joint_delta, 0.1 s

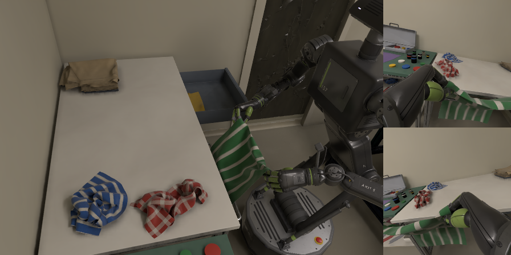R joints -18 35 -18 133 2 -32 79, 392 -121 915, 41 70 -58, 91 -32 25, 0, tips 14 45 124, 22 51 126, 4 50 126, -13 47 122, -28 49 110. L joints -9 58 -32 132 -23 -32 121, 397 154 917, 42 -69 -59, -91 -33 -27, 0, tips 14 -41 125, 22 -48 125, 5 -48 125, -13 -47 122, -28 -49 109. Torso joints 450. Base. Camera 910 745 1759, -24 -71 -66, -96 27 6

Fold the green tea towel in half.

R582526495529564403507501t508543472i495472485m502486492r500500500l500500500 L605543471527633450461500t508454470i496526486m500513492r500500500l500499500 B500500500
